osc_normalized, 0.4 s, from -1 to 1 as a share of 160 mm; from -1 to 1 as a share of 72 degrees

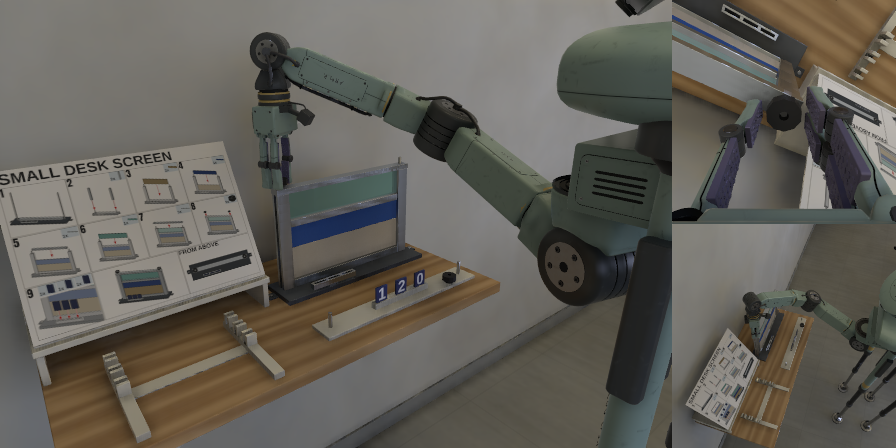R 796 170 1067, 0 0 -100, -45 89 0, 41. Base. Camera -51 633 1310, 77 -54 -34, -59 -81 -3

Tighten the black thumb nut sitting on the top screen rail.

[-0.001, 0.000, 0.002, 0.001, 0.000, 0.019, 0.61, 0.000, 0.000, 0.000]
